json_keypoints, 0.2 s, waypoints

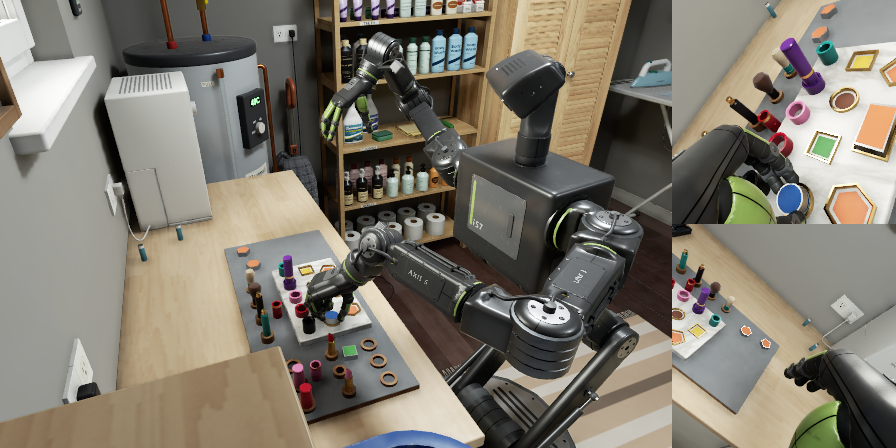R 289 -381 294, 0 -1 -100, 100 0 0, 96, tips 15 -12 123, 21 106 124, 4 106 125, -13 107 122, -28 104 102. L 513 -18 47, -1 -3 -100, -76 65 -1, 22, tips 15 -26 124, 24 -63 126, 6 -63 125, -10 -43 56, -22 -41 51. Camera 786 659 674, -34 -80 -49, -91 41 -3
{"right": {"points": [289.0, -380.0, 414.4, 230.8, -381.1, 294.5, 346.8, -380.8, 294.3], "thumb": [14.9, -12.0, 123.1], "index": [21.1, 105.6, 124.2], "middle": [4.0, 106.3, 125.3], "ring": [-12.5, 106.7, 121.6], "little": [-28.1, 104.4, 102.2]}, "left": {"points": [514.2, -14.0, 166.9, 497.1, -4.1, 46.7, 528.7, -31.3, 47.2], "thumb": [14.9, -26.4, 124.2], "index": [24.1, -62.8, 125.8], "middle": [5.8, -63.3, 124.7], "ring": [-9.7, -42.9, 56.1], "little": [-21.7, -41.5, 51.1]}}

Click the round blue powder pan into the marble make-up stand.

{"right": {"points": [289.4, -380.0, 414.3, 231.1, -381.0, 294.5, 347.1, -380.7, 294.1]}, "left": {"points": [514.1, -13.9, 166.3, 497.6, -4.6, 46.2, 527.6, -30.4, 46.6], "thumb": [14.9, -25.4, 124.2], "index": [24.2, -63.9, 125.9], "middle": [6.9, -64.4, 124.8], "ring": [-9.9, -42.4, 55.8], "little": [-20.9, -40.6, 51.7]}}
